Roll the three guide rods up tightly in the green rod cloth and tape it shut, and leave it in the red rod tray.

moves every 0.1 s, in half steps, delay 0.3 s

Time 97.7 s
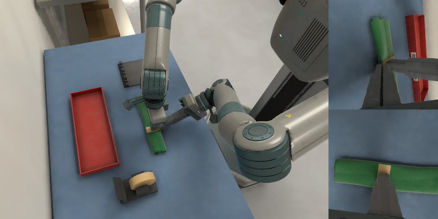C557 R500685348500600500472500596000e512589427 L505685349421557477445418484002e558602293

hold
hold
L502498501500500500510
L502498501500500500508
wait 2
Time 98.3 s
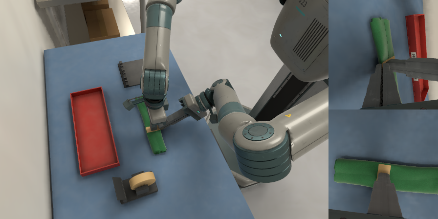C557 R500685348500600500472500596000e512589427 L505685349421557477445418484002e558602293

L509496503
L521492507
L535486508501500498500
L541478503500500494500
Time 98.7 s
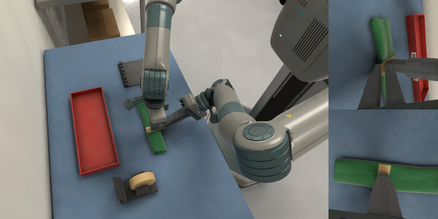C557 R500685348500600500472500596000e512589427 L506685349421557477445418484009e558602293

L544466489503500484500
L542452470508500471500
R504496501e499510496 L543440447511500461521e554392417
R504476501e501490498 L545432429514500454500
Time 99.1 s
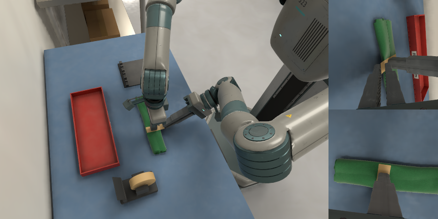C557 R500685348500600500472500596000e512589427 L512682350423560478443420483009e558601292

R504456501500494500540 L549428413514500454500
R501438503500484500540 L549426398513500456500
R503444503500472500540 L549428388512500458500
R501462503500462500520 L547432381511500461500
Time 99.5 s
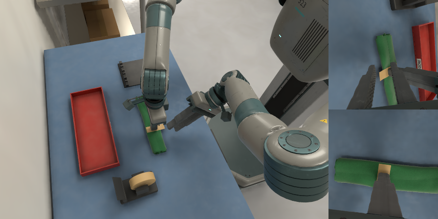C557 R500683348500600500472500596012e512587428 L518673340438577482426436479030e568583277

R502482501500456500500 L544434378511498461500e638426412
R501492503500454500500 L544434378512498464500e632440429
R501496503500452500500 L544434378512498464500e624452441
R501496503500452500500 L543434379512500466500
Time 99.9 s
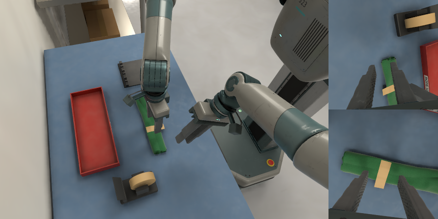C557 R500676348500600500455500589060e512584429 L526662321457589487414455476030e590568260

R501498503500450500500 L539440391509500467500
R501498503500450500500 L535452408507500473500
R501498503500450500500 L526466437505500480500
R501498503500452500500 L513480467
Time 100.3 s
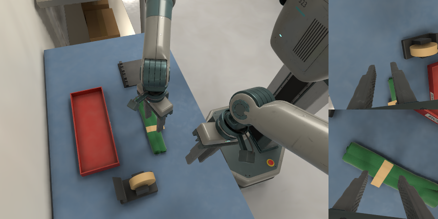C557 R500676348500600500433500574060e511584429 L532652301475596493407474473030e610562251

R503496503500452500500 L506490487
R503496503500452500500 L503496499499500497500
R501496503500452500500
R501496503500452500500
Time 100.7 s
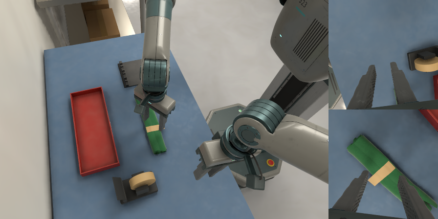C557 R500676348500600500415500553060e511585429 L535648293483598496406482472030e615561249

R501496503500450500500
R501496503500450500500
R501498503500450500500
R501498503500452500500
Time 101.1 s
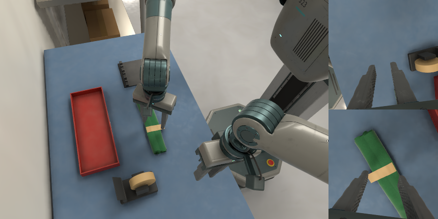C557 R500675348500600500404500528060e511586430 L535648293483598495405483472030e615561249

R501498503500452500500
R503496503500452500500
R503496503500452500500
R503498503498456499500
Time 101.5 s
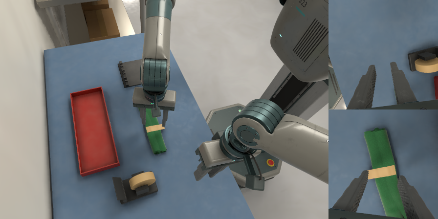C557 R500675348500600500400500501060e511586430 L535648293483598495405483472030e615561249

R501498503498466499500
R501498503500478500500
R501498503500490500500
hold
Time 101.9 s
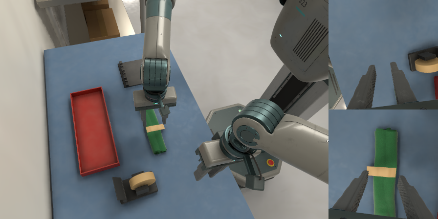C557 R500675348500600500403500476060e511587430 L535648293483598495405483472030e615561249

hold
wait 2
R505498504 B502500500
R509498503 B504500500
R513498504 B506500500
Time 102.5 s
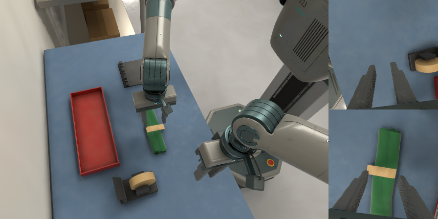C557 R500675348500600500404500472060e511587430 L535648293483598495405483472030e615561249

R516498508 B507500500
R522498510e500490500 B509500500
R528498512e499492502 B511500500
R532498513 B513500500
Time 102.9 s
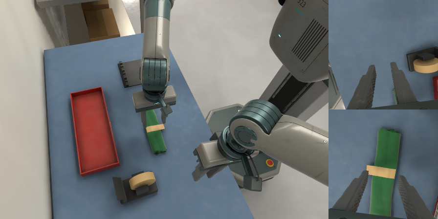C557 R500675348500600500404500472060e509587430 L533648292483598495405483472030e613561249

R534498512 B514500500
R536498512 B515500500
R540498513 B516500500
R541498516 B517500500
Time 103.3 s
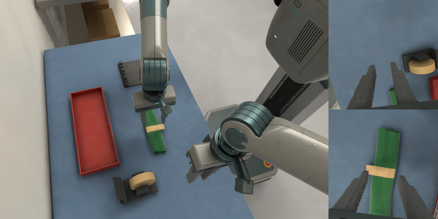C557 R500675348500600500404500472060e504585430 L529648291483598495405483472030e608561247

R543498517 B517500500
R543498517 B517500500
R544498515 B517500500
R542498514 B517500500
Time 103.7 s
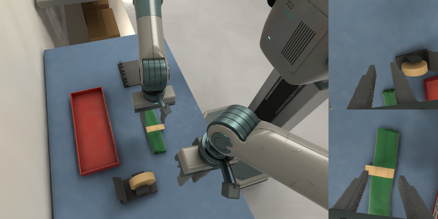C557 R499675347500600500404500472060e497584430 L522648288483598495405483472030e602561245

R540498513 B516500500
R539498515 B515500500
R537498515 B514500500
R535498514 B513500500
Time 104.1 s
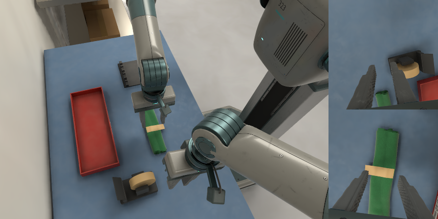C557 R499675347500600500404500472060e490583429 L515648286483598495405483472030e595561243

R530498510 B511500500
R527498509 B510500500
R523498508 B508500500
R519498506 B506500500
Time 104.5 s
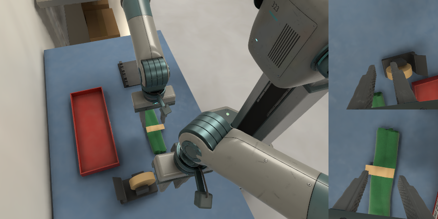C557 R499675348500600500404500472060e485583428 L510648285483598495405483472030e590561241

R513498506 B504500500
R509496505
hold
hold
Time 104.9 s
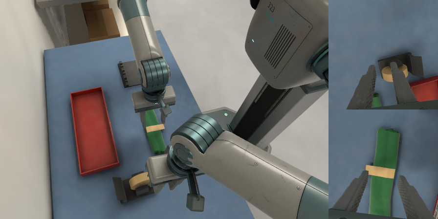C557 R500675348500600500404500472060e482582427 L508648284483599495405483472030e587561240

R497518501500498500503
R494536500500496500500
R494548500
R496544501500496500500
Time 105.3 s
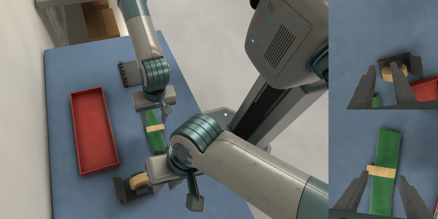C557 R500675348500600500404500472063e482583427 L508648284483598495405483472030e587561240

R499538504
R499532504
R501528503
R501526503500500500483
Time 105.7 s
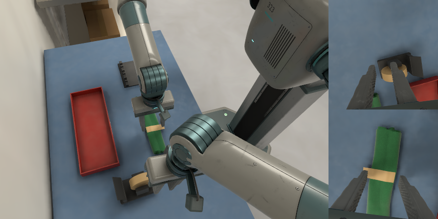C557 R499683347500600500405500470063e482588426 L508648284483598495405483472030e587561240

R504520501
R503516503
R503512503
R503510503497500501490
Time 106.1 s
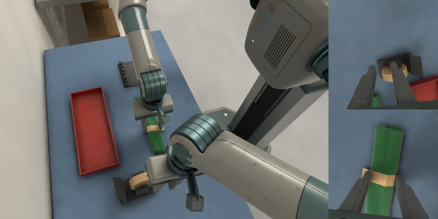C557 R499687347500600501405501470046e482591426 L508648284483598495405483472030e587561240

R501504503499500502490
R499504502499500502490
R499504502500500500490
R497506501499500502490
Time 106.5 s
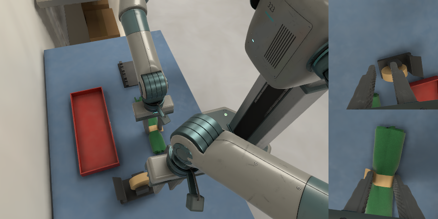C557 R500688348500600500405500470040e482591426 L508648284483598495405483472030e587561240

hold
hold
hold
R497504503499500502518
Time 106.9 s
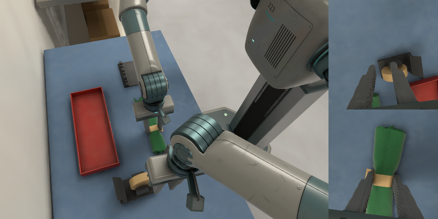C557 R500688348500600500405501470038e482591425 L508648284483598495405483472030e587561240

hold
hold
hold
hold
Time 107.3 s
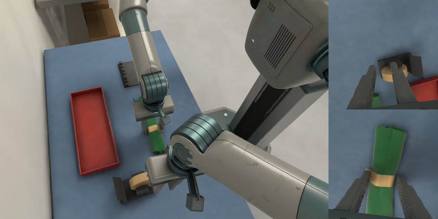C557 R499689348500600500405500469056e482592425 L508648284483599495405483472030e587561240

R497498514
R494498523
R490498535
R492498537
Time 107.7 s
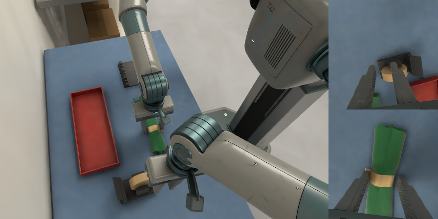C557 R499689348500600500405500469056e482592426 L508648284483598495405483472030e587561240

R494500532
R495504520
R499504510
hold
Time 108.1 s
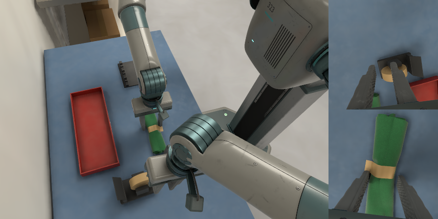C557 R498689353500600500405500470056e481591431 L508648284483598495405483472030e587561240

hold
R501502503500500500460
R501502503500500500460
R501500503500500500460
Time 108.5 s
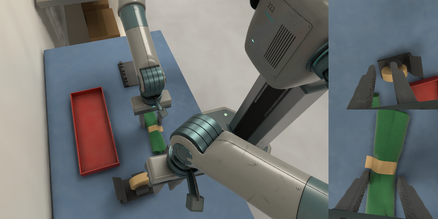C557 R497689354500600500405500469056e481591432 L508648284483598495405483472030e587561240

R499502502499500502490
R499502502500500500490
R499502502500500500490
hold
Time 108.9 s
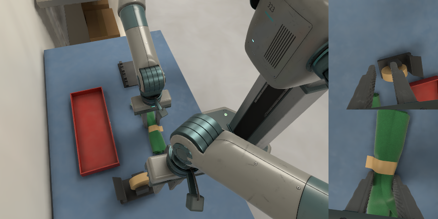C557 R498689354500600500405500469038e481592432 L508648284483598495405483472030e587561240

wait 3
R499488502
R501476503
R501462503
R503450503
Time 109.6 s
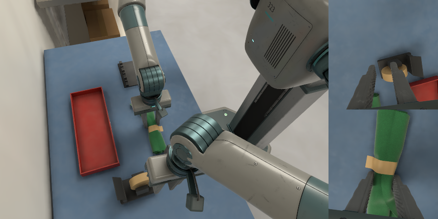C557 R497689354500600500405501470038e481592432 L508648284483598495405483472030e587561240

R499436502e501460503
R490424499e501450509
R460430495
R427446490
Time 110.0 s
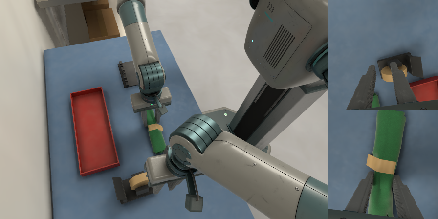C557 R497683354500600500405500470038e481588433 L508648284483598495405483472030e587561240

R396468488
R377482484499498502500
R369490483
R367494482
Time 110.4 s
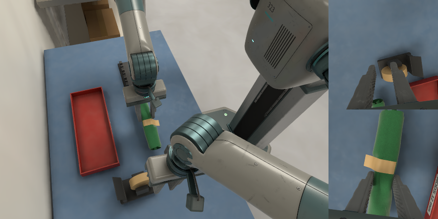C557 R488674353501600500405501469038e481583434 L508648284483598495405483472030e587561240

R364496483499498502500
R363496485
R364496483497498501500
R370498484
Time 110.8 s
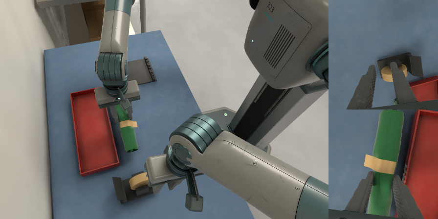C557 R467674349501600501405501469038e481586431 L508648284483598495405483472030e587561240

R396508488499498504500
R430518493
R465518497
hold
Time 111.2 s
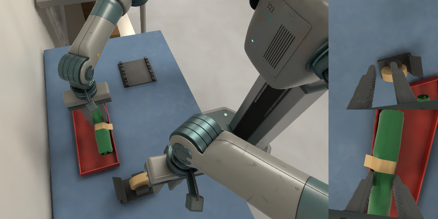C557 R446674346501600500405501468038e483591422 L508648284483598495405483472030e587561240

hold
hold
hold
R503512503
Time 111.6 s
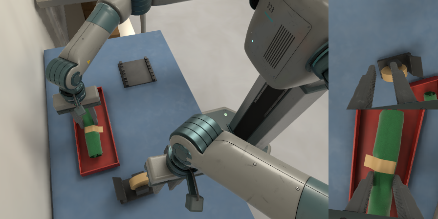C557 R441677346500600500406500467038e484594418 L508648284483598495405483472030e587561240

R508528503
R509540503500502500500
R508542503
R505534504
R503530503500502500510
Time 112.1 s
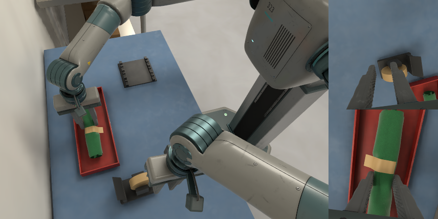C557 R441680346500600500406500467038e484596418 L508648284483598495405483472030e587561240

R504516501498500499509
R504506501
hold
R503502503500500500509
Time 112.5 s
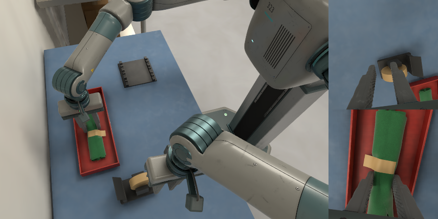C557 R442687346500600500405500468048e485599417 L508648284483598495405483472030e587561240

hold
hold
hold
R501496503
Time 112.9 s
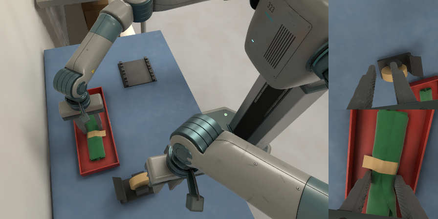C557 R442687346500600500405500468056e485600418 L508648284483598495405483472030e587561240

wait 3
R501476503
R503454503
R504426506
R509410510500500500524e494444513
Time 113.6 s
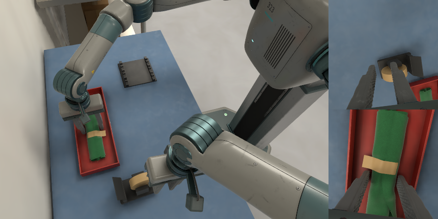C557 R442687346500600500405500468056e485599417 L508648284483598495405483472030e587561240

R519398519e492432525
R531392527
R549390538
R558390547
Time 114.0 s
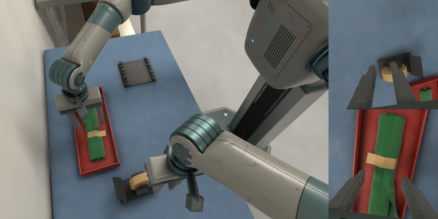C557 R443674346500600500405500468080e483591421 L508648284483598495405483472030e587561240

R565390552
R564394553
R556408546
R543430536
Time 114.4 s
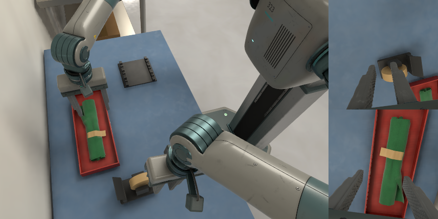C557 R451657353499600500405499468080e482578432 L508648284483598495405483472030e587561240

R528458522
R515478511
hold
hold
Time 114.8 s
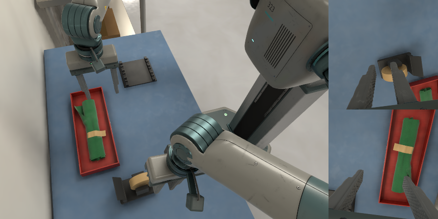C557 R458645359499600500405499468080e482570441 L508648284483598495405483472030e587561240

hold
R492516506500500500540
R481536506500500500540
R467562510500500500540
R458580511500502500516
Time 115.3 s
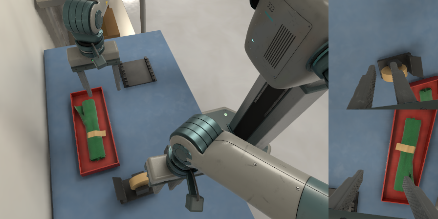C557 R459644359500600500405500468080e482569441 L508648284483598495405483472030e587561240

R453590514
R452594516
R451594515
R453592514
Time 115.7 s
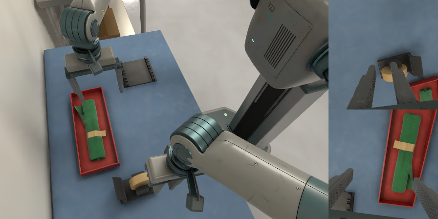C557 R454654360500600500405501469120e481577440 L508648284483598495405483472030e587561240

R458582511
R467564510
R478540507
hold
